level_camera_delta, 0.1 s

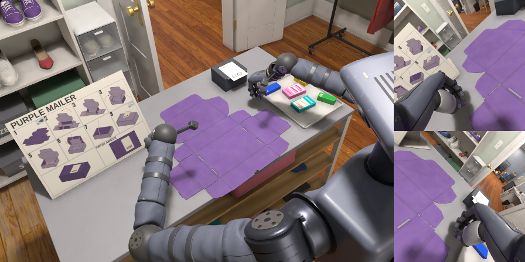R 163 915 1031, 0 100 0, -74 0 68, 3, tips 15 38 124, 21 56 125, 4 57 125, -12 57 122, -28 59 109. L -189 915 763, 0 100 0, 46 0 -89, 3, tips 15 -38 125, 21 -56 125, 4 -56 125, -13 -57 122, -28 -59 109. Base. Camera 988, -6 73 68, 100 8 0

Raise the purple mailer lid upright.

R499511502500500500501t500499500i500500500m500501500r500500500l500500500 L499510502500501499501t500500500i500500500m500500501r500500500l500499500 B500500500
